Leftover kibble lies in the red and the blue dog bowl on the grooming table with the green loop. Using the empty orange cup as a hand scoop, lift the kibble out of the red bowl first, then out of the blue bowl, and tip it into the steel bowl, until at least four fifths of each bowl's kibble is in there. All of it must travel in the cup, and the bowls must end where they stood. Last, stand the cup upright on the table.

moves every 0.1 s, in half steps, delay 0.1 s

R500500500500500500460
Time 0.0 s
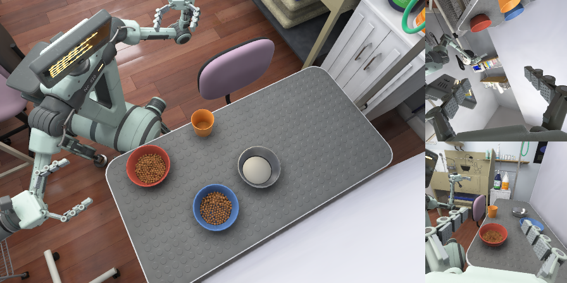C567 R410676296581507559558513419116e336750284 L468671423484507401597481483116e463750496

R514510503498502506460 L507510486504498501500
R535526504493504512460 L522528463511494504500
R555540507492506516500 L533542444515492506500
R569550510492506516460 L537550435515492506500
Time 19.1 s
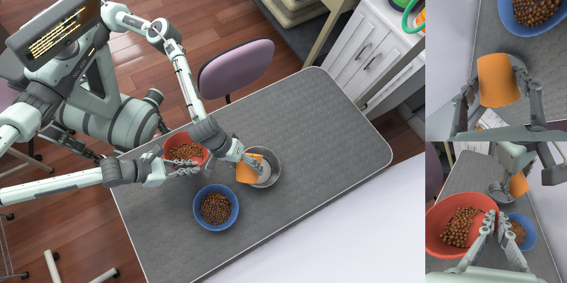C567 R485696310580556521531492405006e355645276 L528699310555582483425557533073e464655400

R500496500498500499500 L503504497497500501500
R501488496485494499500 L524518487486504497500
R503480492473488499500 L544530478472508494500
R503476491468486499500 L542526484465508498500
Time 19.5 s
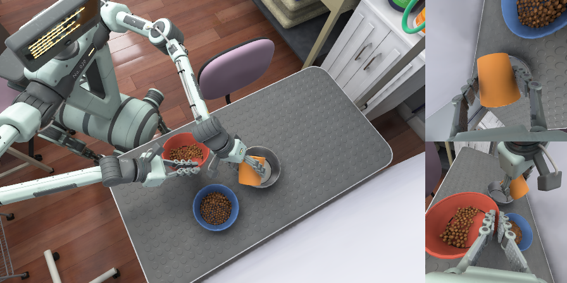C567 R485694309580557519535481408006e355644276 L533702308556579473427562529073e468658403

R501476492469486497500 L528512493463504501500
R500476494469486497500 L517504500463502503500
R500478494469486497500 L516504504462500505500
R499482496470484495500 L517506506462500505500e532506563
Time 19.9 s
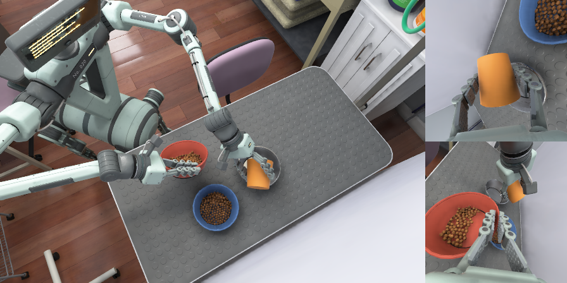C567 R485689308579560514543461418006e355642277 L537704307554570454426566514073e475659414

R497484497470484495500 L514506507462502505500
R496484499470484493500 L509502510462502505500
R496484501469482493500 L509502512464500506500
R494488500470482493500 L506500513464500504500
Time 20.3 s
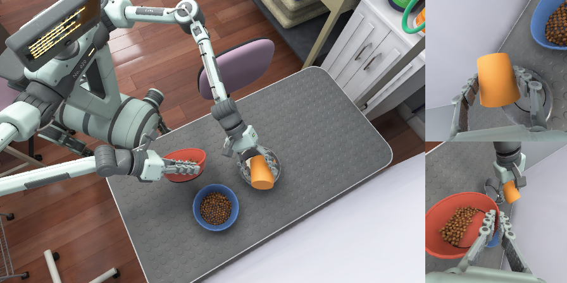C567 R485685307581558509551439439006e354640278 L540705309551554433423564493073e483663431

R490490498473484492500 L502500513464500504500
R486490497477486487500 L499500515462500505500
R481488493484488479500 L500502513462500505500
R476492489499492474500 L502504513463502503500
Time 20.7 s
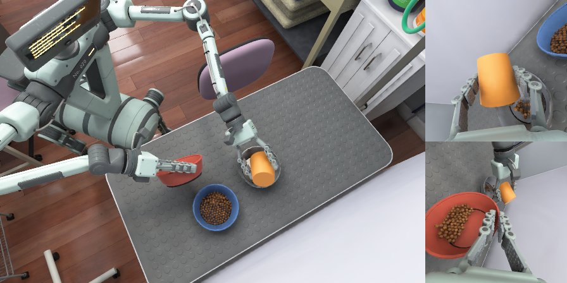C567 R482683306586551508549424457006e348646276 L540706312550534420421556475073e488675442

R475494487513498471500 L503502516464502504500
R475496487517500470500 L501490522473500505500
R475498487517500470500 L494474528481502506500
R475500487517500470500 L479456541485504507500
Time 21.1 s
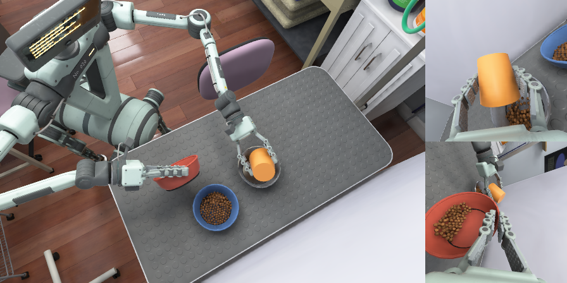C567 R476682303595528514531420449006e336671271 L540703317548519414419547465073e488691452

R475502487518500468500 L464446557485504507500
R475504487518500468500e470640519 L451444563485504507500
R477506487519500471500e471620528 L441450562485504507500
R483508494518502479500 L434458559485504507500
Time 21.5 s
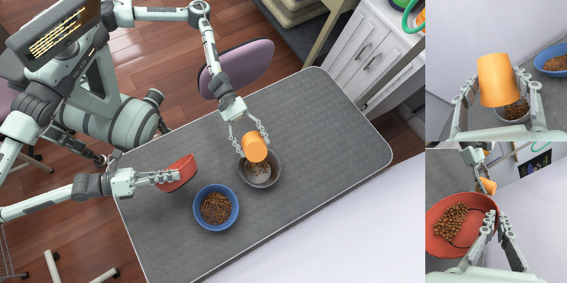C567 R471683300599503516513423437006e329702275 L530692330544511411415538462073e487694468

R493510508519504490500 L430462557485504507500
R509508527517506506500 L428470552485504507500e481528557
R523504536513508522500e554506481 L427474548485504507500e481526553
R527502537511508528500e560472469 L428478544485504507500
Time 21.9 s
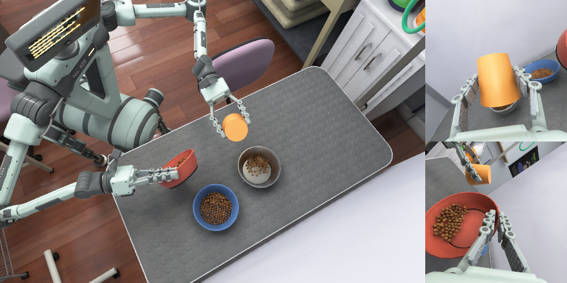C567 R472685305599505512512432428006e335713276 L514684342542502409413528460073e483700481

R523504530511508528500e567484475 L428482540487504506500
R521506529512510526500 L423486536487504506500
R522510532516510527500 L415488535485504507500
R524510534518512528500 L409496528485504507500
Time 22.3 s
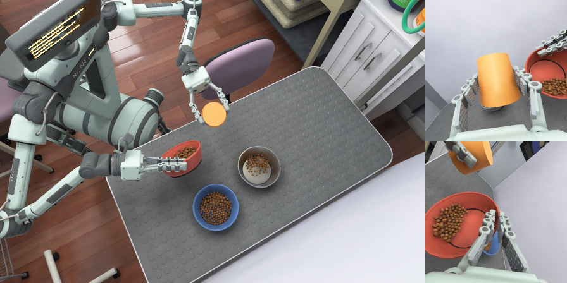C567 R477687312597525506519443420006e353713272 L496680351540494408410519460073e478708489

R524510534518512528500 L405508516485506507500
R520512533518514528500 L414524496485506507500
R516514531518514526500 L440540472485504507500e475588457
R513512524514512520500 L466548458487504506500
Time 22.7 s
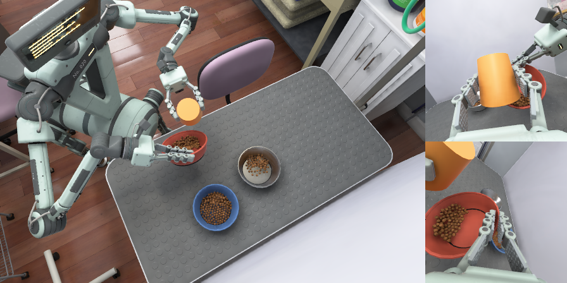C567 R482690320590544500521458412006e377715274 L479685351537486408408510461073e472725484

R507506511507506509500 L487550459494502504500
L496538471
L499518485
hold
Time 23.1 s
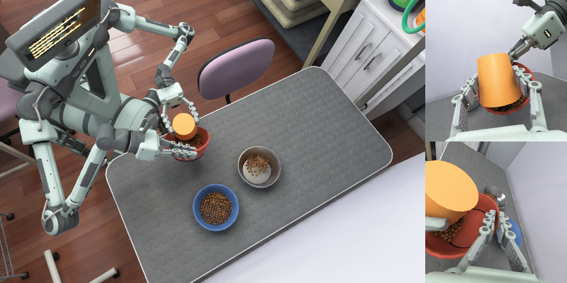C567 R483691321588548499520462410006e382715275 L477693344537484409408507461073e469734478

hold
L502518482
L506532466
R501500498502500501500 L505526476510500502500
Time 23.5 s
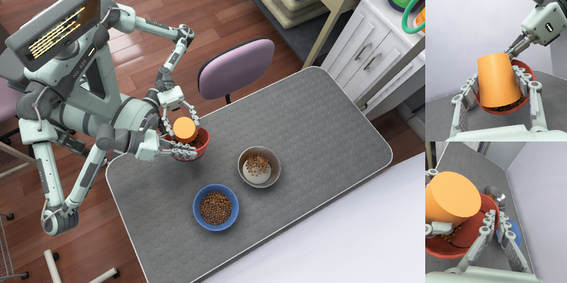C567 R483691321588548499520462410006e382715275 L478696340537484408408507462073e468737475

R501500498504500501500 L501512496525498503500
R498500499506500500500 L499506502535500504500
R499502497508500501500 L500506500536500507500
R499502496509500503500 L501506498538500507500e549404488
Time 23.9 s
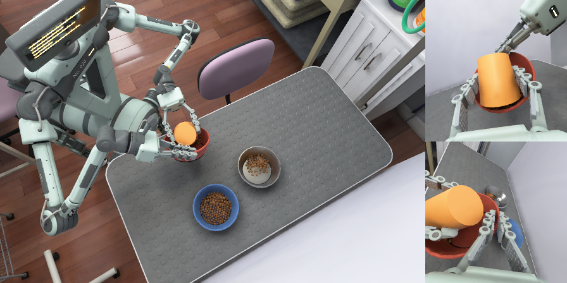C567 R483692320588548501520464409006e381715275 L478698340538503407408512463073e475726475

R500502494509500503500 L501506496537500505500
R500504494512500502500 L502506494537500505500
R501506492512500502500 L501506492538500507500
R500506489514500503500 L501506492538500507500
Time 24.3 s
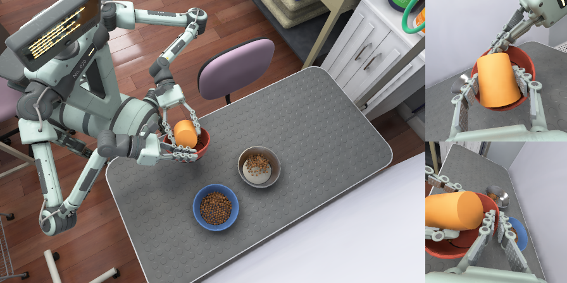C567 R483693320587549505521472406006e379716275 L479699339537530412407518467073e484707470

R500506489516500502500 L500506494536500507500
R500508489518500502500 L502506494537500505500
R500510487519500505500 L503506492538500506500
R500512487521500506500 L503508492538498507500
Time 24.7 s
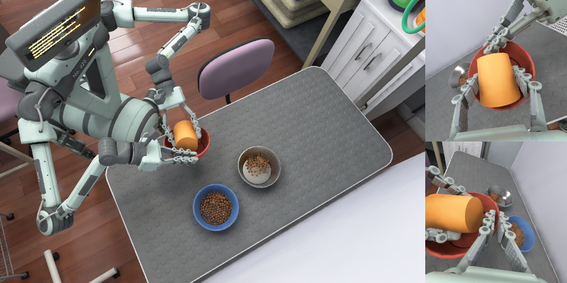C567 R484696318586550512521486403006e376719275 L479700337534559427406522474073e489688457

R500512487522500504500 L503508492536498507500e499446444
R500514487522500504500 L503508492537498505500e497446445
R500514487524500505500 L501508492537500505500
R500516489524500505500 L501508492536500507500
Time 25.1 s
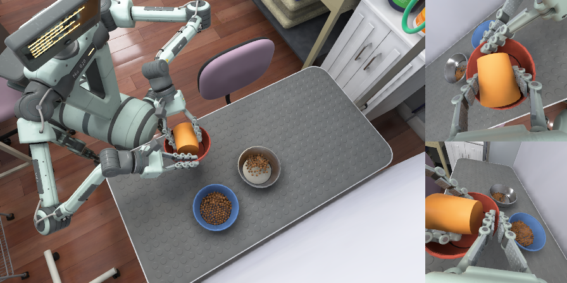C567 R484699316584550520522502402006e372722276 L479701335531578447405525480073e488676444

R500514489524500505500 L502508494536500507500
R500516489522500504500 L501508496537498505500
R502516490522500504500 L501506496538498506500
R502516490521500506500 L501504496538500506500
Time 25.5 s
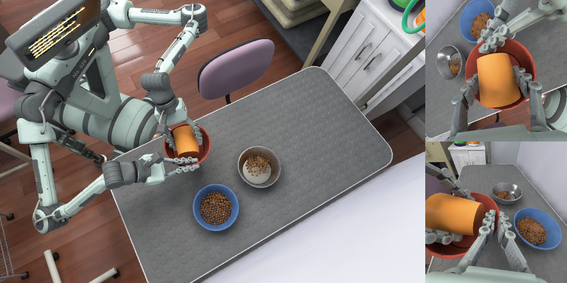C567 R484703315583548529522520405006e368725277 L479702333527592470404524487073e484669430

R502516490519502505500 L501502498538500506500
R499516491518502504500 L500498500538498506500e465464434
R499516491514500503500 L500494500539498504500e456450435
R500512494512500502500 L501492496537500505500e449444436
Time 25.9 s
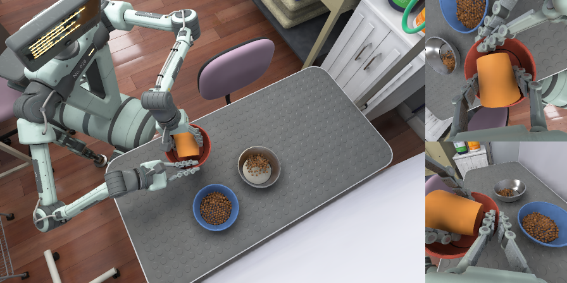C567 R484706314581546536521534408006e366728279 L479702332523597499403523493073e476660416

R502508494508502501500 L501486492537500505500e438448430
R501504496502500501500 L502476488535500504500e428460423
R499498497496500501500 L501464485526500503500e426466428
R499490502487500500500 L501436498e448454473
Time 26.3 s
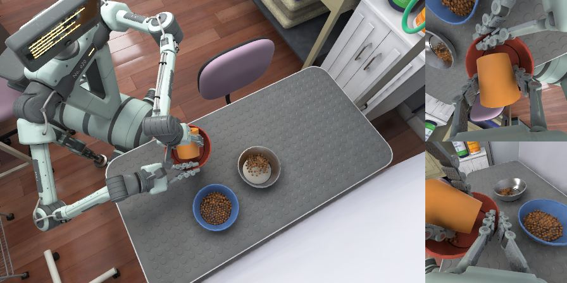C567 R484707313581545536520536409006e366729279 L480696330518595524402519499073e461651400

R499482504480500497500 L505414515495504496500e476436519
R498474506474500495500 L533430508484514490500e500448536
R498476506474500497500 L564462487482520485500e508474531
R501486503484500498500 L582488475482524480500
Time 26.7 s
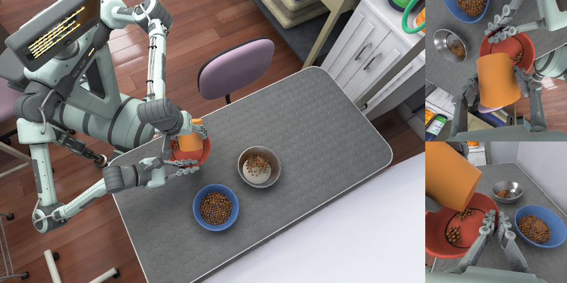C567 R484702314583549527521517404006e369724277 L487682331526595514404526506073e459640405

L587498472480526478500
L588510468480524478500
L589524460480524478500
L587538453480522480500
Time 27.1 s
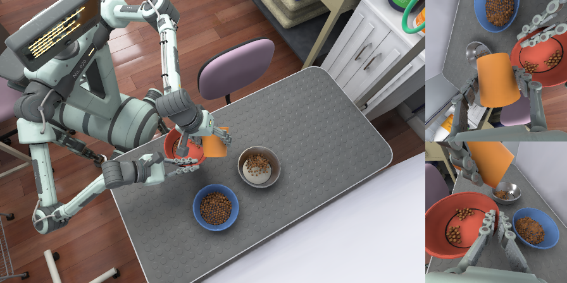C567 R484702314583549526521515403006e370724277 L507684324542590494411542519073e465643409

L584548452480520480500
L582554451480520480500
L578556450477520481500
L574552455473516486500e529546515
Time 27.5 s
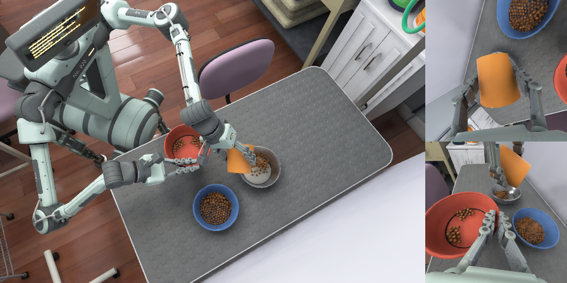C567 R484702314583549526521515403006e370724277 L525695313552581474422558524073e471654411

L569548463468512488500e532544524
L553536479463506495500e536538541
L533526491461502501500
L524518498461502503500
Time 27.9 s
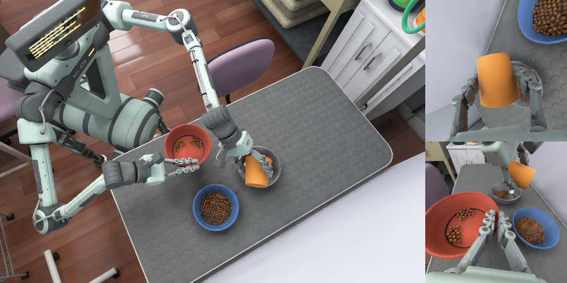C567 R484702314583549526521515403006e370724277 L537703308554569452426566512073e478662418

L518516502464502504500
L509510503479500505500
L502502501493500502500
hold
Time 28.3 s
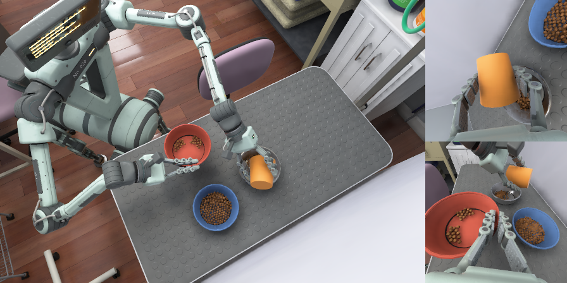C567 R484702314583549526521515403006e370724277 L539705308552561441424565501073e482666426

hold
hold
hold
hold
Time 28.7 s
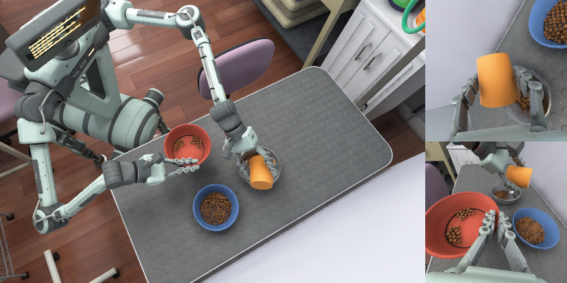C567 R484702314583549526521515403006e370724277 L539705308552561441424565501073e482666426

hold
hold
hold
hold
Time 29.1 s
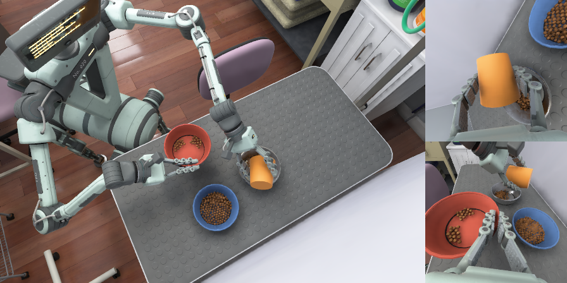C567 R484702314583549526521515403006e370724277 L539705308552561441424565501073e482666426

hold
hold
hold
hold
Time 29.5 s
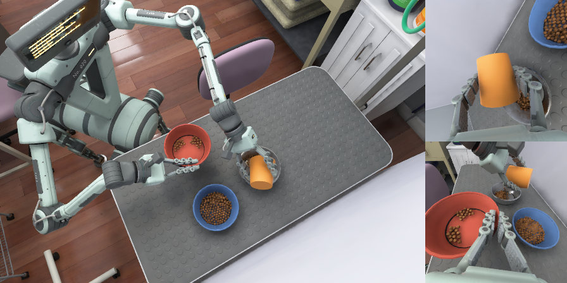C567 R484702314583549526521515403006e370724277 L539705308552561441424565501073e482666426

hold
hold
hold
hold
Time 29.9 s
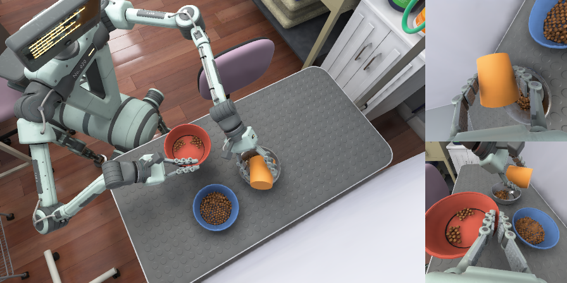C567 R484702314583549526521515403006e370724277 L539705308552561441424565501073e482666426

hold
hold
hold
hold
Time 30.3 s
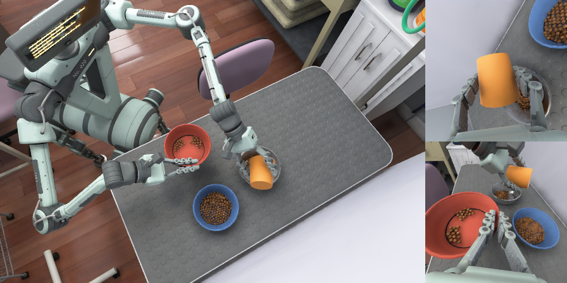C567 R484702314583549526521515403006e370724277 L539705308552561441424565501073e482666426

hold
hold
hold
hold
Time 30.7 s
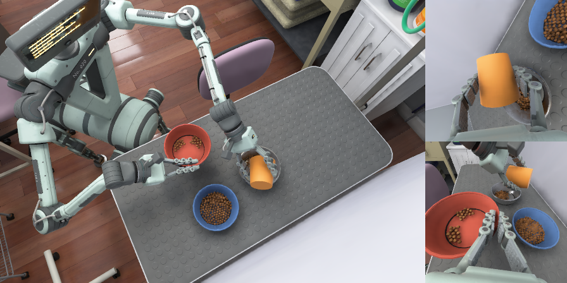C567 R484702314583549526521515403006e370724277 L539705308552561441424565501073e482666426

hold
hold
hold
hold
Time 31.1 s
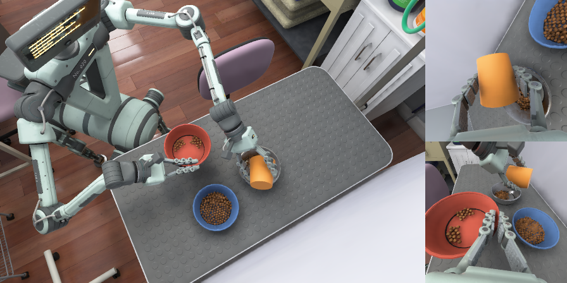C567 R484702314583549526521515403006e370724277 L539705308552561441424565501073e482666426

R501486492485494501500 L505502504484500503500
R504474484470488502500 L508504507468500505500
R504470482465486502500 L508504514462500505500
R504472484466486500500 L503500514463500503500
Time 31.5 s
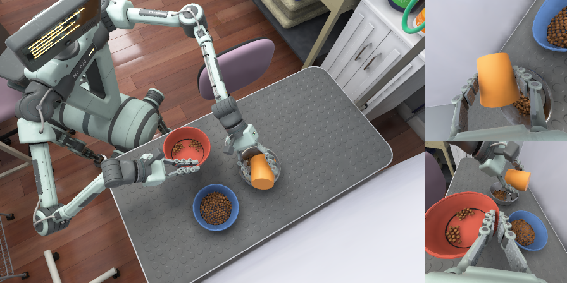C567 R485698312581554523527501404006e372720275 L541706309551553432423563491073e484669431

R503472486467486498500 L502500513463500503500
R502474488467486498500 L502502513462500505500
R502476490467486496500 L501504515462502505500
R501476492467486496500 L501504515464502504500
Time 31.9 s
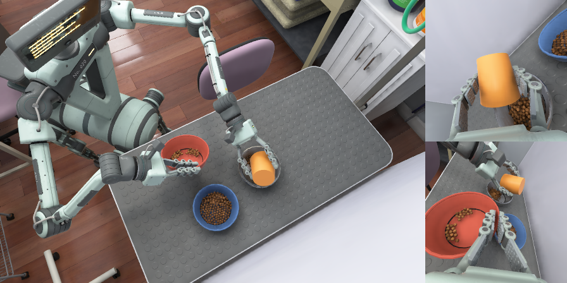C567 R485692309580558516538472412006e378712273 L541706313549530418421554472073e488685445

R500478494467484496500 L503502510478500503500
R499480496467484496500 L501498504
R498482495468484495500 L499494504497500501500
R497482497468482495500 L501496504497500501500
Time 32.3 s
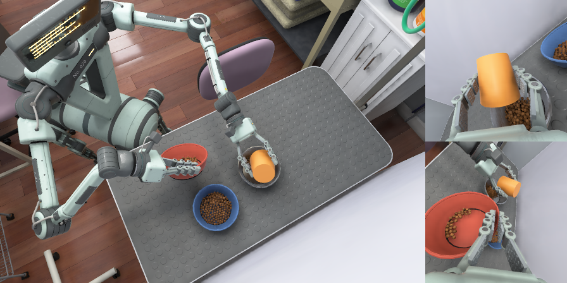C567 R485688308580559511546452425006e380708272 L541706314549522416420550467073e488693448

R496484499470482495500 L500496506497500501500
R494486500470482493500 L498492506496500501500
R490486498470482489500 L495490507495502502500
R486488497473482488500 L495488509494502504500
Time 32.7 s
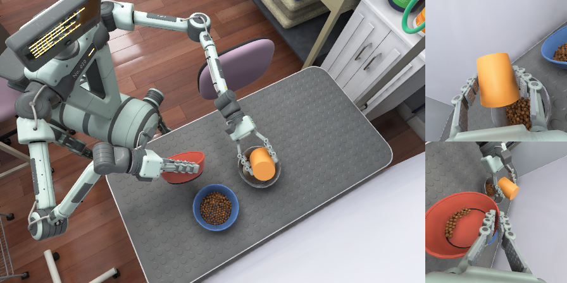C567 R484685307581557508552434446006e379705271 L541705316548520415419548465073e488695450

R481490493488486481500 L491480518492502504500
R474492488502492471500 L486474527493502502500
R473494486512498468500 L480470531492502504500
R473496486515500469500 L478468532492502504500e499492542
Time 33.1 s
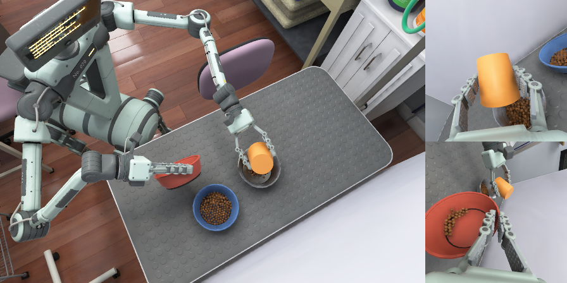C567 R479683305591539512540421454006e359707270 L537699321546516413417543464073e488695457

R478498485516500474500e399486508 L478472532492502504500e500498540
R481498489515500476500e417484510 L474476531492502504500e498502535
R481500493513500475500e446528521 L470478529492502504500e496508535
R477504492516500474500e467590537 L462474535492502505500e492514540
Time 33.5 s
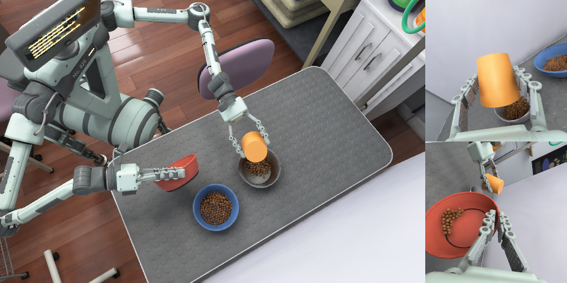C567 R474682303597519516524420445006e341708272 L531693328545512412416539462073e487696465

R476506485519500471500 L455470541490502505500
R476508485520502469500 L447470545488504504500
R482512496519504477500 L441472544487504506500
R505510521516506502500 L435474544486504508500
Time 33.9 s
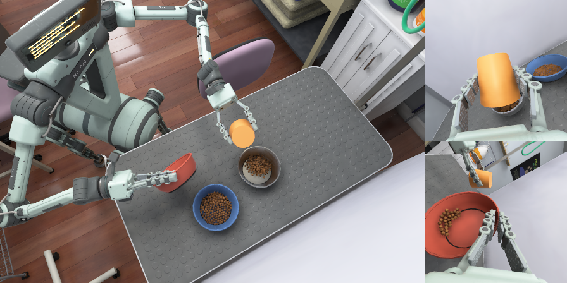C567 R469684300599497516509425434006e336726281 L522687337543507410414533461073e485699473

R526504539514508524500 L430474545487504506500
R531504543514510533500 L426478545485504505500
R530508541515512533500 L418482542485504507500e477532540
R528510540516512531500 L411486540485504507500
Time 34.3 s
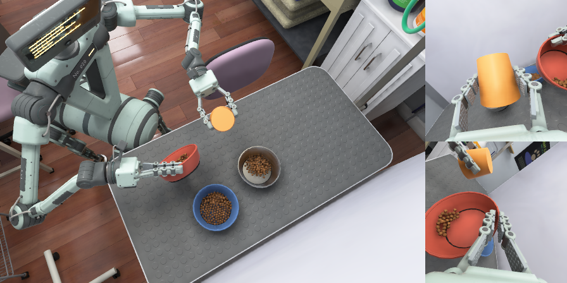C567 R475686309598516508517437424006e352727279 L503682348541499409411523460073e479707486

R525510537516512531500 L408492535485504507500
R524512534519514530500 L406504519485504507500
R522514534519514528500 L411516504485504507500
R520516533520514527500 L433532480482504508500
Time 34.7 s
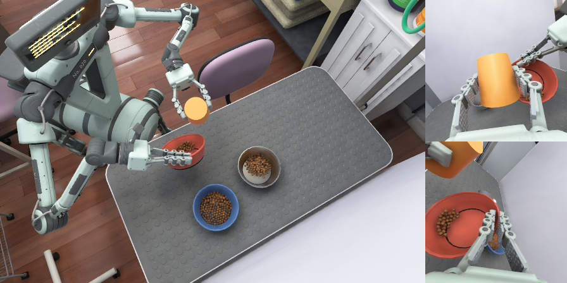C567 R481689317593538501521452415006e375723277 L483682353539491408409513460073e474720487

R515514529519514524500 L459546461485504507500
R509508516510508514500 L482550457492504504500e473562463
L495542466e486534476
L498524482e494516487
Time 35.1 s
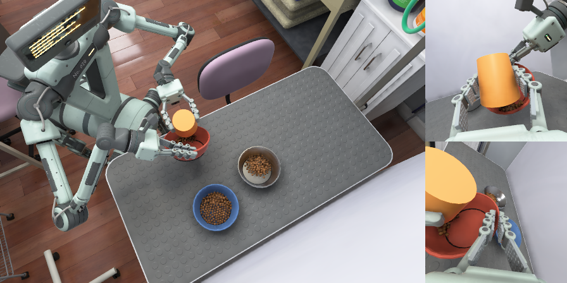C567 R483691321588548499520461410006e386721279 L477692345537485408408507462073e468735478

Le499504497
R499498502
hold
hold
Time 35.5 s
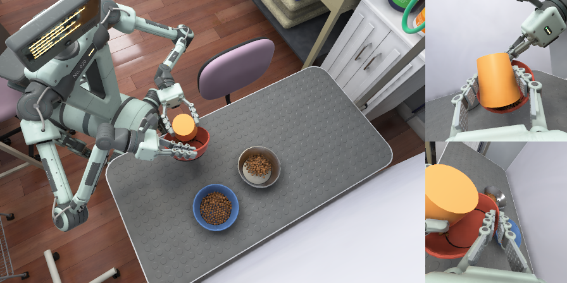C567 R483691321588548499520461410006e386721279 L477693344537485408408507462073e468736478

L505516481500498500500
R500500500502500501500 L506530466504498501500
L503524475514498503500
R501500498504500501500 L501510496526500505500
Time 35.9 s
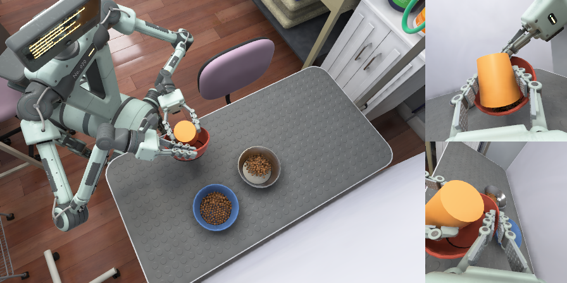C567 R483691321588548499520462410006e386721279 L478697339538490408408508461073e469737473

R499500496506500500500 L499506502534500506500
R499502496508500501500 L500506500536500507500e554408492
R499504496510500502500 L501506498537500505500
R499502496510500502500 L501504496537500505500
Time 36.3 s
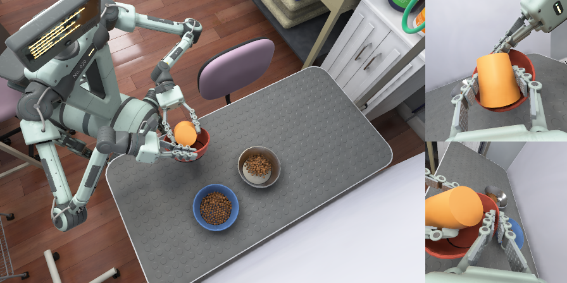C567 R483692320587549502521467408006e384722279 L478698340538517409408514464073e480717471

R500504494509500503500 L500506494536500507500
R501506492511500504500 L501506492536500507500
R501508492514500503500 L503506492536500507500
R500508489516500502500 L501504492536500507500
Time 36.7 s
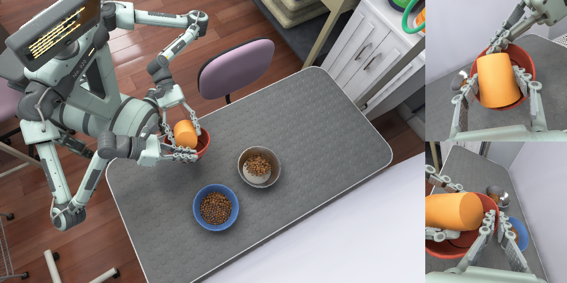C567 R483694319586550507521475405006e383724279 L479699338537543418407519469073e487701463

R500508489518500502500e493518508 L501506492536500507500
R500510489518500504500e495516507 L501506492537500505500
R502512490519500505500e490512505 L502506494538500506500
R500514489522500504500 L502506494536500507500
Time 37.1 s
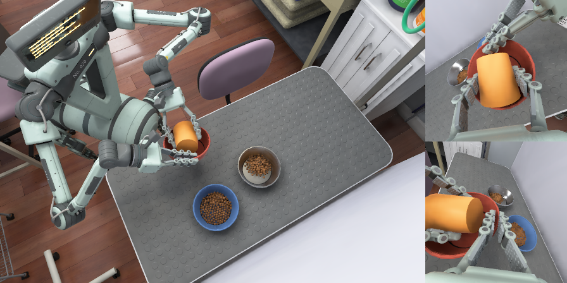C567 R484696317585550512522487403006e381727280 L479700336534564431406523474073e488691454

R500516487522500504500 L503506492536500507500
R502516490521500506500 L503508492537498505500
R502516490521500506500 L503506492537498505500
R499516491524500505500 L502506494537500505500
